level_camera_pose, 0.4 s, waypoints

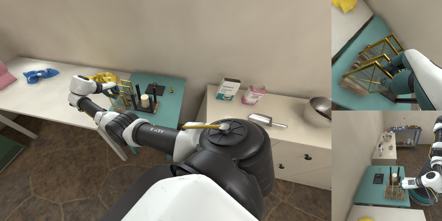R -299 540 527, 28 96 2, 24 -9 97, 0, tips 15 42 124, 24 54 125, 6 54 125, -10 41 57, -22 41 52. Base. Head -47 51. Camera 674, 1 79 62, 100 -1 0
R425635382528596502524491597000t500500500i500500500m500500500r500500500l500500500 B500500500 E500500

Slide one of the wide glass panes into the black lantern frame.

R425613382527596502524491597000t509547463i493473485m497474482r499501499l500501499
